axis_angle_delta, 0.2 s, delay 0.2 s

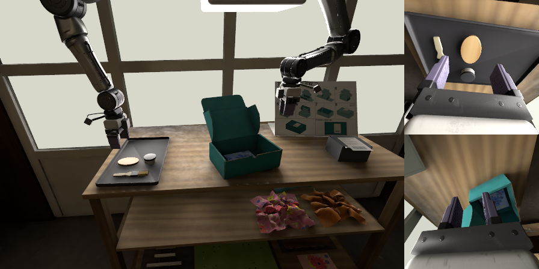R 1 -193 204, 0 -1 -100, -99 16 0, 40. L 22 502 112, 0 0 -100, 99 -17 0, 81. Base. Camera -750 259 480, 90 -11 -43, -13 -99 -2

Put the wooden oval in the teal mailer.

right position: 0.0 0.0 0.0
left position: -0.3 -1.3 -4.1; rotation: 0.09 -0.14 0.99 2.6; gripper: 7.7
base: 0.0 0.0 0.0
